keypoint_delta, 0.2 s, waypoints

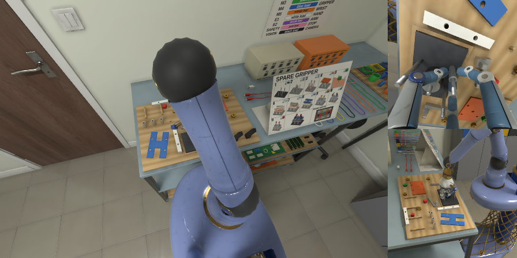R -9 666 421, -1 100 4, -9 -4 100, 21, tips 0 -18 145, 16 9 146, -16 10 146. Base. Head -15 57. Camera 728, 0 84 54, 100 0 0

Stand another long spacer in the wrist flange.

R500498500500501496499500505t500498501i502501500m498501500 B500500500
